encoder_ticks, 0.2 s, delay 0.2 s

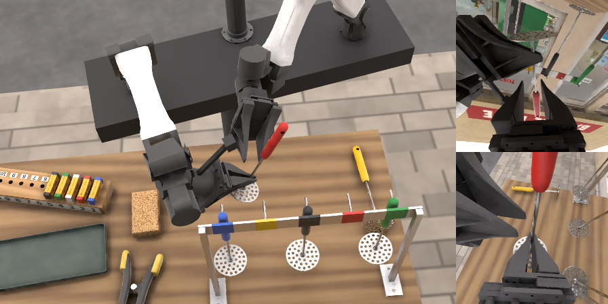R joints 4 40 68 70 42 98, 500 -114 186, -3 74 -67, 100 -2 -7, 4. L joints 56 34 109 -66 137 14, 475 -103 224, 98 -14 15, 19 90 -40, 32. Camera 1116 -246 1228, -55 8 -83, 26 96 -8
2093,2504,2823,2845,2531,3161,4,2683,2434,3283,1302,3606,2208,32

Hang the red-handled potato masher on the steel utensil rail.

2093,2504,2823,2845,2531,3161,0,2652,2471,3214,1343,3594,2210,32
